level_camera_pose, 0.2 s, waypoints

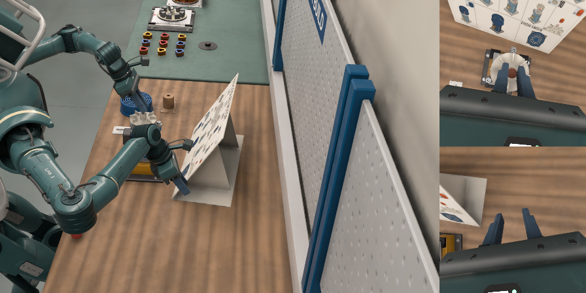R -44 1027 1260, 49 87 11, 22 0 -98, 35. L -194 975 1595, 50 87 -3, -5 -1 -100, 17. Base. Camera 1211, 3 57 82, 100 -6 0
R489757565549587511522500402035 L452744649550587497495499400017 B500500500

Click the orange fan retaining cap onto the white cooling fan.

L452745649550587497495499400008
